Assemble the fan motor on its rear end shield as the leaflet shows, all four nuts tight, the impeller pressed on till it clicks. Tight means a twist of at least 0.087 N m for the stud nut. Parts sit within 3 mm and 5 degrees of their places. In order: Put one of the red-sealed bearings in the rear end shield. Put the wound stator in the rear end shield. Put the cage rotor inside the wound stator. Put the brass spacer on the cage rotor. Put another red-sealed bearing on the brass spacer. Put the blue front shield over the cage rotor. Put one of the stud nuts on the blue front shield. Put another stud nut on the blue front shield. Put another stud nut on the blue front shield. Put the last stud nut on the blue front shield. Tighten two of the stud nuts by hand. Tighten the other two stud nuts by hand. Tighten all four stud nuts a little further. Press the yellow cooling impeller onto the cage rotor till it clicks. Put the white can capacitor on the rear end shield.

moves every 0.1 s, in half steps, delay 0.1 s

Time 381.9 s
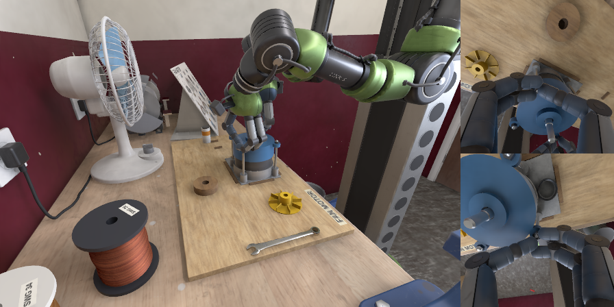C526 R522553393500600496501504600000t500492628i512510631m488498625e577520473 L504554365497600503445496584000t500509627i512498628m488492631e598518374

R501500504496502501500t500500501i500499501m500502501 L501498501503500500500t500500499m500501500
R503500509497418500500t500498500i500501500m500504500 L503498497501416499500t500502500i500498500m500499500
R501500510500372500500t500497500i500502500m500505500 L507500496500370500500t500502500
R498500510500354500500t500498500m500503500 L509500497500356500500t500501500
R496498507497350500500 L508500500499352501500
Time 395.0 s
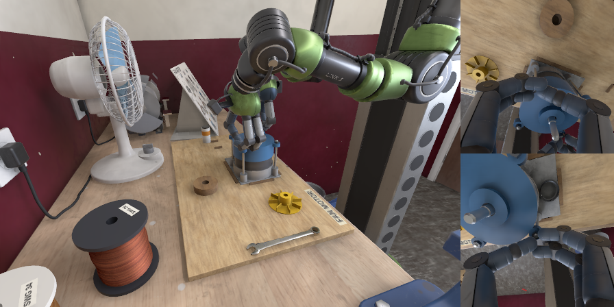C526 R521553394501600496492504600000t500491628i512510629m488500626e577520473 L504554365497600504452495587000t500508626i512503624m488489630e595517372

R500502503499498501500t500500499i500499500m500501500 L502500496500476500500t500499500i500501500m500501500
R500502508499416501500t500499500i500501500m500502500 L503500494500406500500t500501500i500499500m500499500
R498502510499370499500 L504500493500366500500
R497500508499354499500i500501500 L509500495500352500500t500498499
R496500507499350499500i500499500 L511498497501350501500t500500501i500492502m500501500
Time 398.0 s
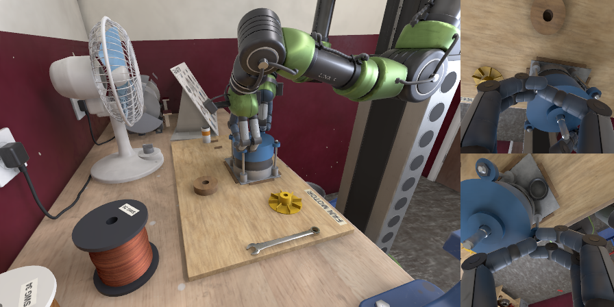C526 R521554393499600496525504597000t500491625i512507630m488495625e581521476 L504554365498600504468496595000t500509627i512503626m488491630e592516371

R503496509499372501500i500502500m500503501 L506498497501372501500
R498498507497356500500t500501501 L510498499501356501500t500499500
R494498506497352497500t500503500 L510498499501350501500t500498500
R494496503497378497500t500501503m500505504 L506498500500378503500t500504503i500496505m500504501
Rt500500501i500497499m500502503 Li500496504
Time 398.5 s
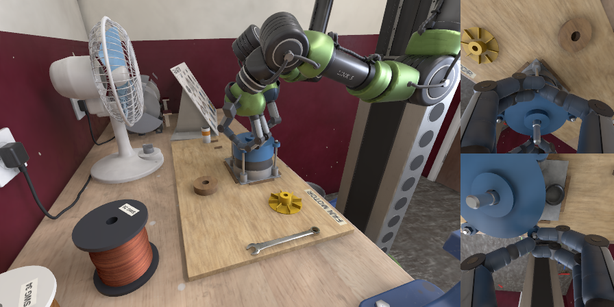C526 R521554395502600496447504585000t500489627i512509631m488499627e572519469 L505554364497600502409496541000t500511627i512500626m488490630e604520376

R501498501501498499500i500496498m500500501 L501500501499498501500m500505500
R504500499501566499500t500501499i500495498m500498500 L499500501499566501500t500495498i500502499m500504498
R506500497500614500500m500497499 L494500503499614501500t500483489i500511493m500512492
R506500494499638501500t500502499i500495498 L493500504499638501500t500475479i500518487m500518486
R504500493499646501500t500503499m500498499 L493498504501646501500t500477478i500517486m500521483
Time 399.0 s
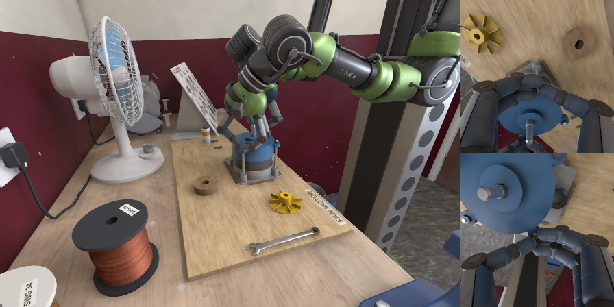C526 R521554395503600497449504586000t500490627i512508630m488500629e572519469 L505554364496600502410496543000t500511628i512500628m488492631e605520376

R503500492499646501500i500495498m500498499 L494498506503648500500t500477480i500515489m500523483
R502500493497594503500t500502499i500498499m500499500 L497498503504596502500t500487492i500506496m500513493
R500500500497500503500t500500499i500501500m500501500 L497498497501502501500t500502502i500497502m500499501
R500500506499418501500t500499500i500502500m500502500 L499498490501418501500t500507503i500491503m500489505
R498500507500372500500t500498500m500502500 L503498489500372500500t500505503i500488503
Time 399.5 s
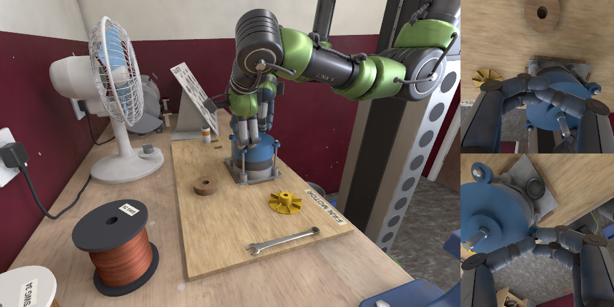C526 R521553393499600496524504597000t500489628i512507630m488500629e581521476 L505554366499600504466495594000t500506625i512505625m488501626e592516372

R497500506499356499500i500502500m500502500 L506498492500356503500t500501502
R494498503499350499500 L506498494500352503500
R494496503497376497500 L504498499500378503500m500496502
R499496501497424497500 L503500500500426503500m500499500
R501496501499466499500 L504498502i500499500
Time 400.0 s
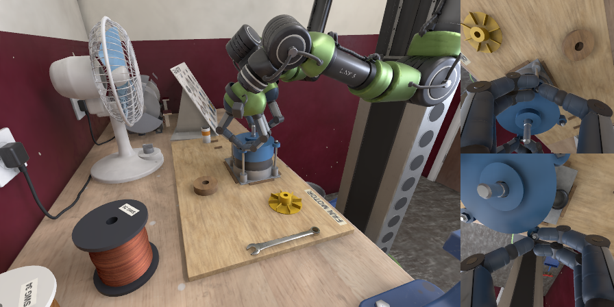C526 R521554395503600497432504573002t500487628i512510630m488502629e569518467 L505554364496600501403496523002t500510628i512493628m488490631e606520377

Rm500502500 L504498502499490501500
Rt500501501i500501500m500508501 L503498503
Rt500502501
hold
R501500501t500502501i500496500m500497501 Lt500502501i500502502m500504500
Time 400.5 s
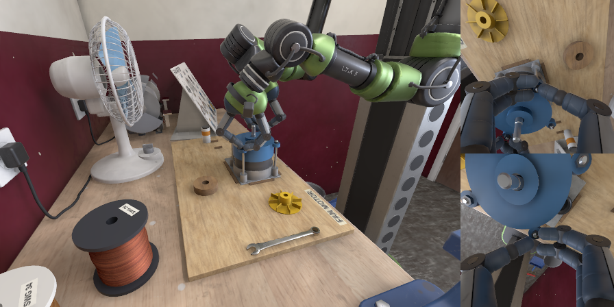C526 R521553395504600497422505562004t500488628i512510631m488507630e567517465 L505554364495600500401495509002t500510628i512492628m488489630e608520378

R501500501500504500500t500504501i500495500m500496501 L501500501500504500500m500505500
R501500501500514500500t500499501i500495500 L501500501500514500500i500503502
R503500500500554500500t500503498i500498498m500499498 L500500500500554500500t500495498i500502499m500503498
R506502497500598500500 L496500501500598500500t500484489i500509493m500511493
R507502496500628500500t500505498i500497498m500498499 L494500503500628500500t500484488i500510492m500511492
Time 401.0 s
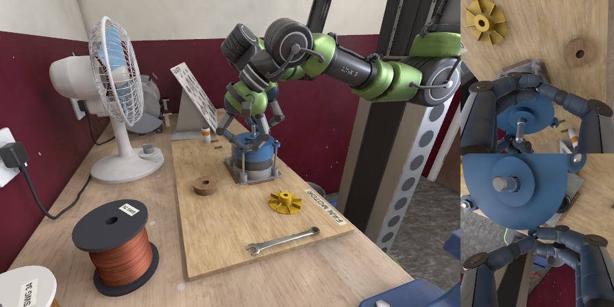C526 R521553395503600497429505571000t500489629i512508631m488505631e568517466 L505554364495600501402495520001t500511629i512495630m488492631e607520378

R506500494499642501500i500496499m500498500 L496500504501642501500t500484489i500509494m500514491
R503500494499646501500 L496500504501646501500m500515490
R500500494497630503500 L496500504501632501500t500489493i500504498m500512493
R499502499497548503500t500501499i500499499m500501500 L499500499501550501500t500497498i500501499m500504498
R498502504499456501500t500499499i500501499m500502500 L500500494503456500500t500502501i500499500m500499500
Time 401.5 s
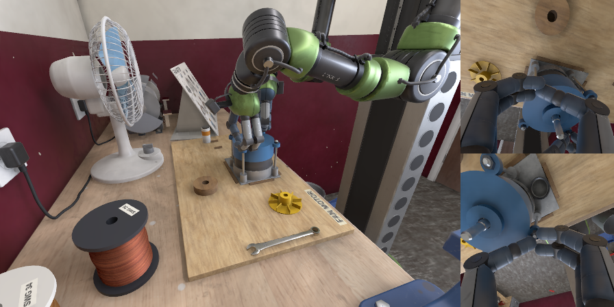C526 R522553393500600496520504598000t500490629i512508631m488503629e580521475 L505554366498600504463496593000t500507626i512500626m488491631e593516372

R498502510500388500500t500498499i500502499m500503500 L502500493501386499500t500503501i500498500m500498500
R497502508500360500500 L504500493500360500500
R496500507499350499500 L509500497500352500500t500501500
R496498504497358497500t500498501i500496500m500498501 L508498500500358503500t500499503i500497505m500505500
R498496504497402497500 L506498503500402506500t500503502
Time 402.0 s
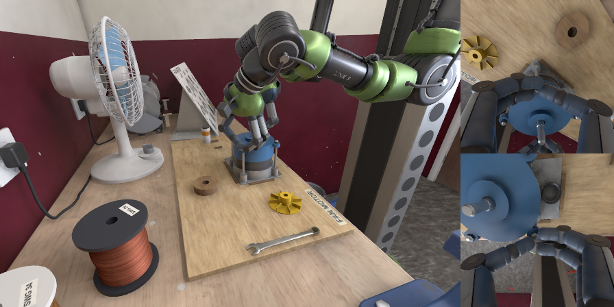C526 R521554394501600497457503590003t500488628i512510630m488506629e573519470 L505554364498600502414497551000t500510627i512499626m488490631e603519375

R501498501499458499500i500495500m500498501 L503498503498460504500i500498504m500505500
R503498500500532500500t500503499i500498498m500499499 L501500504500534503500t500498498i500500499m500503497
R506500497500592500500t500504498 L496502504499592501500t500496498i500501498
R507500496500628500500t500505498i500496497m500498498 L493500504499628501500t500495498i500502498m500503497
R507498496499642499500m500498499 L493500504500640500500t500498500i500501500m500503499
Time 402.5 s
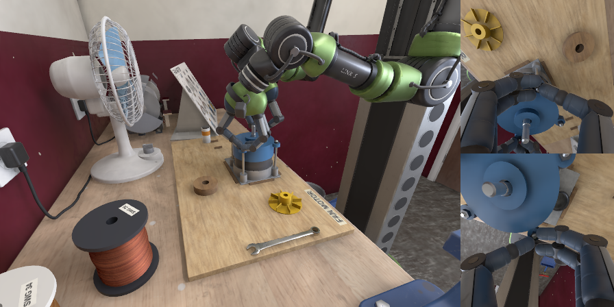C526 R521554394502600497441504581000t500489628i512508630m488504629e570518468 L505554364496600502407496536000t500510628i512497629m488492631e606520377

R506498494497646500500 L494500506501644501500
R503498494497630503500 L497500506503630500500m500503499
R501500499497548503500t500501499i500499499m500501500 L500500503503550500500t500499500m500501499
R500500503497456503500t500499500i500501500 L503500500501456499500t500501500i500499500m500499500
R498500507499390501500i500501500m500502500 L506500497500388500500t500503500i500497500m500498500
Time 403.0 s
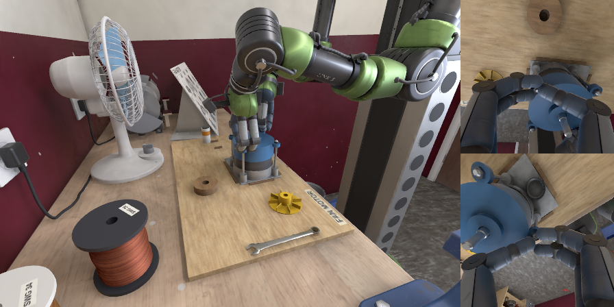C526 R521554393499600496527504596000t500489628i512508630m488502628e581521476 L504554365498600505470495595000t500509628i512498629m488491631e591515371

R498500507499362499500 L509500497500360500500t500504500i500496500m500496500
R498498507499352499500 L510500499501352501500t500505500i500495500m500495500
R497498506499358499500t500498501i500496500m500500502 L508498500500358503500t500506501i500491501m500494500
R497496503497400497500t500502500i500497499m500500501 L504498502498398504500t500506501i500492501m500495500
R499496501497458497500 L501496501498446504500t500503501i500493501m500496500
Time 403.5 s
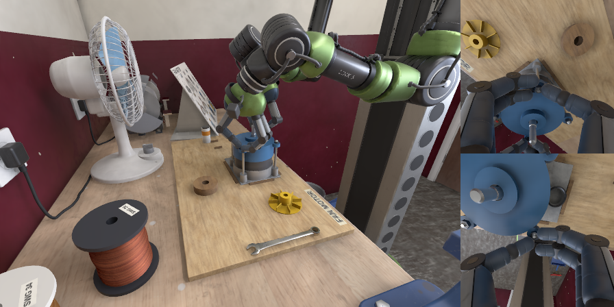C526 R521554395502600497439504579002t500488628i512508631m488504629e570518468 L505554364497600502406496533008t500515628i512492629m488487630e605520377

R501498499499534499500t500503499i500497498m500498499 L501498501t500500501m500497501
R506500497501592499500t500503499i500496498 Lt500498501m500498501
R509500497500628500500t500502500i500497499
R507500496500642500500t500502499
R506500494499646501500t500503499i500496498m500499500 Lm500500501
